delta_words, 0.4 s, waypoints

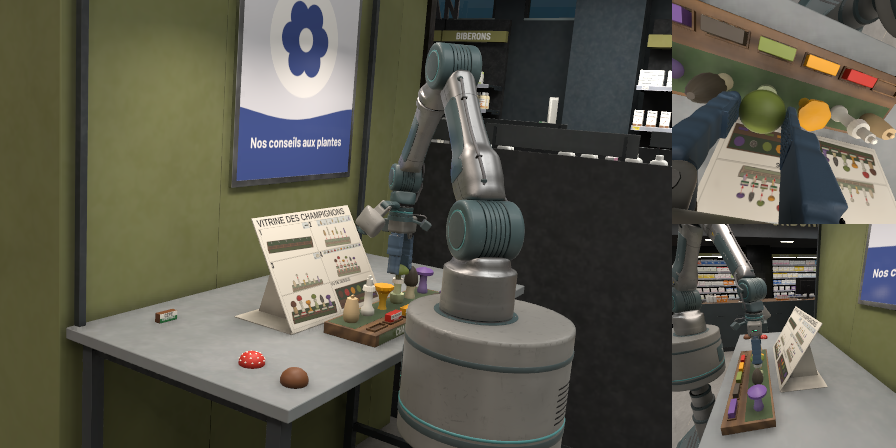R 189 440 1867, -4 100 -8, -55 -9 -83, 53. Base. Camera 569, 1 17 98, 100 -7 0

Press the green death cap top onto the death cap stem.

R right 0 tipaway 0 open 12 B500500500
